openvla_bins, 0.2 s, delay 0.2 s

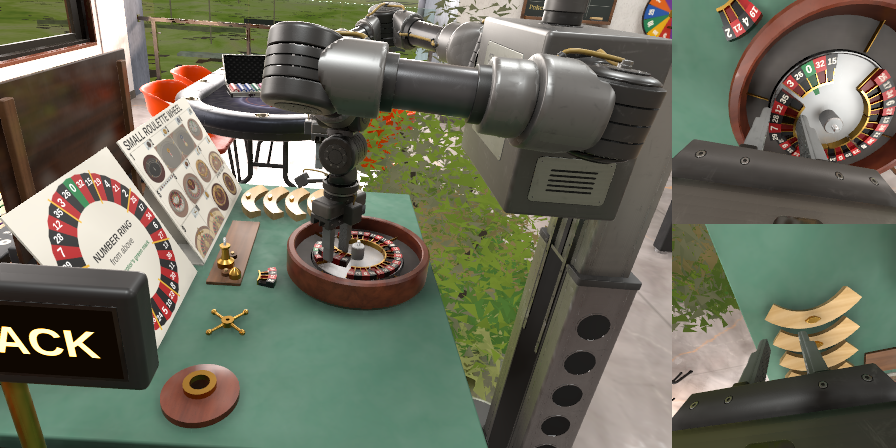R -46 -175 1324, -7 89 44, -2 44 -90, 41. L 0 54 957, -7 89 45, 65 -30 70, 36. Base. Camera 557, 6 -89 -45

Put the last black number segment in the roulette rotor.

128 128 128 128 128 128 94 127 134 130 128 127 127 61 128 128 128
